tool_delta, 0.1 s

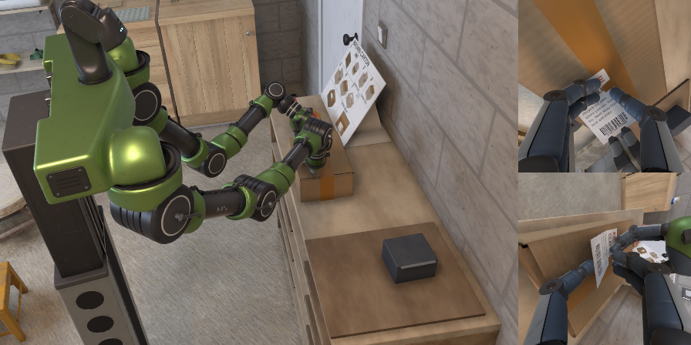R 91 1048 1413, -8 61 79, -6 -79 61, 22, tips 0 -21 146, 12 18 146, -12 19 146. L 104 1068 1489, 29 94 -18, 80 -34 -50, 13, tips 0 16 145, 12 -14 146, -12 -14 146. Base. Camera 1193, -5 61 79, 100 8 0

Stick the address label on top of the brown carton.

R499499498500500500499t500501499i500500500m500500500 L499497508500499500512t500500500i500488504m500487504 B500500500
